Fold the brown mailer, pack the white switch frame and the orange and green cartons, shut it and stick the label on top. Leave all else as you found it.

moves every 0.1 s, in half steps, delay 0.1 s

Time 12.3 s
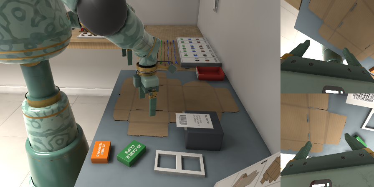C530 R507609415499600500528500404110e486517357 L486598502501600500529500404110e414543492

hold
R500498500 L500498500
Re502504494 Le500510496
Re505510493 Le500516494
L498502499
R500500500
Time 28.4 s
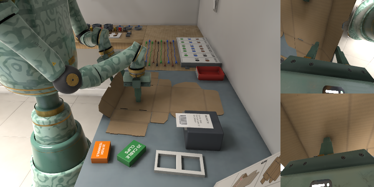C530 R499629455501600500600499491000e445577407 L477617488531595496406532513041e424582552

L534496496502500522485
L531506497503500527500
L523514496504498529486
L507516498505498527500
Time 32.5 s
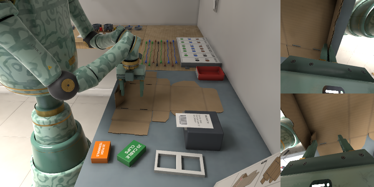C530 R493618450500600500599500487069e443578399 L482620488501600500401501513002e436583541

R498500499
hold
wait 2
R525500473
R545502444
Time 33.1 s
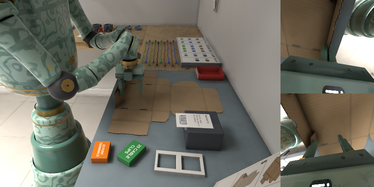C530 R491618451500600500599500487069e443578399 L482620487501600500401501513002e436583541

R534502427
R508500422501500498482
R500498421507500494500e468510437
R506498421515502489478e460510431
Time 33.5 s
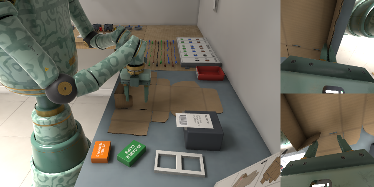C530 R498618439500600500599500487064e444577390 L482620487500600500401500513002e436583541

R527496423518502486500e465502433 L497500501496500500500
R544496429521502484481 L499498502493500502500
R560496442521502484500 L499496504490500503500
R571500454518502486489 L500496504490500503500
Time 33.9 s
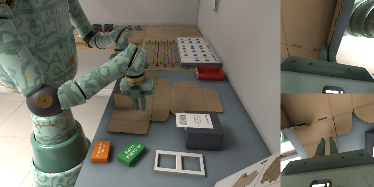C530 R503617421510598514599492485010e437578376 L482619488501600498401501513002e435583542

R565518469519502484500 L500498504490500503500
R549538484521502484500 L499498502490500503500
R526550499518502487500
R508546512512502490500
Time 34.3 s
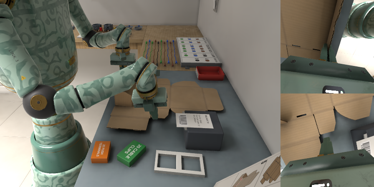C530 R516622413521594529597484482000e437577373 L482619488500600493401501514003e434583544

R501530520
R500510522501500496500
R501492520 L499502497499500502500
R500484513500500500500 L499504497504500501500
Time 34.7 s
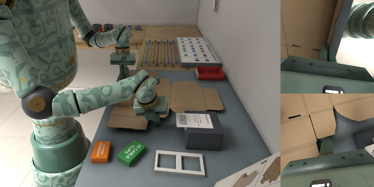C530 R518628416526591534596480480000e435579376 L482619488500600492401501514002e434583544

R500480513502498507500 L500504496506500500500
R500478517503494514500 L500504496506500500500
R502478524503494516500 L498502495506500500500
R503478531502494518500 L498502495504502500500
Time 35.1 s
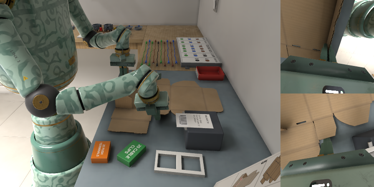C530 R518624419521591535597485481000e438577377 L482620488500600497401500513002e436583542

R504478540495492519500 L499502497504502500500
R506478547488492521500e555476548
R506482552479496516500
R507488556471500508500
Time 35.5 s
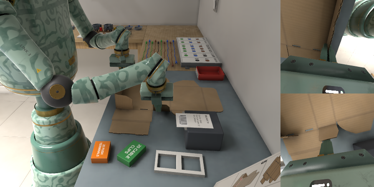C530 R519620425509594533599496486000e448573383 L482620487500600499401501512003e436583541

R507498554466500506500
R506508552466500504500
R505518544473500503500
R503526537482500502500
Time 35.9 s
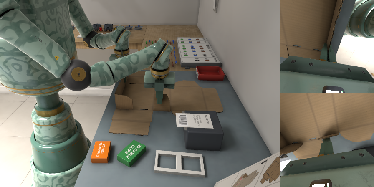C530 R521619438501600509599500487000e457567397 L482620487501600499401501512003e436583541

R503530527491500501500
R502528518
R501518509
hold
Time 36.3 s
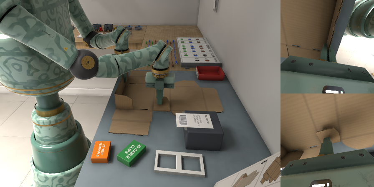C530 R521625444500600500599500487000e460564406 L482620487501600499401501512003e436583541

hold
R502478488
R504456474
R501456453500498500500
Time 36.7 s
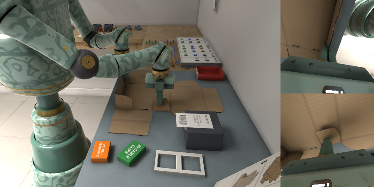C530 R521624444500600500599500487000e460564406 L482620487501600499401501512002e436583541

R492470437
R483484421506500500500
R478492411511500498500
R471496408513500499500
